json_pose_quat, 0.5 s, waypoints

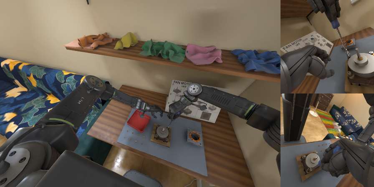R 472 -68 250, -6 -6 -100, -58 81 -1, 20, tips 12 20 104, 19 52 105, 5 53 106, -9 36 47, -18 35 43. L 520 21 141, -3 -42 -91, -52 78 -35, 26, tips 12 -20 104, 20 -59 106, 5 -58 105, -8 -34 55, -18 -33 50. Base. Camera 132 27 753, 66 23 -71, 33 -94 0
{"right": {"position": [0.472, -0.068, 0.250], "rotation": [0.039, 0.306, -0.951, 0.019], "gripper": 0.020, "thumb": [0.012, 0.020, 0.104], "index": [0.019, 0.052, 0.105], "middle": [0.005, 0.053, 0.106], "ring": [-0.009, 0.036, 0.047], "little": [-0.018, 0.035, 0.043]}, "left": {"position": [0.520, 0.021, 0.141], "rotation": [0.074, 0.260, -0.941, 0.205], "gripper": 0.026, "thumb": [0.012, -0.020, 0.104], "index": [0.020, -0.059, 0.106], "middle": [0.005, -0.058, 0.105], "ring": [-0.008, -0.034, 0.055], "little": [-0.018, -0.033, 0.050]}, "base": [0.000, 0.000, 0.000]}

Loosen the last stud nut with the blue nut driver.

{"right": {"position": [0.474, -0.064, 0.250], "rotation": [0.038, -0.242, -0.970, -0.004], "gripper": 0.005, "thumb": [0.013, 0.032, 0.101], "index": [0.020, 0.050, 0.104], "middle": [0.004, 0.044, 0.102], "ring": [-0.009, 0.035, 0.047]}, "left": {"position": [0.520, 0.020, 0.141], "index": [0.020, -0.059, 0.105], "middle": [0.005, -0.059, 0.105], "ring": [-0.008, -0.034, 0.056], "little": [-0.018, -0.033, 0.049]}}
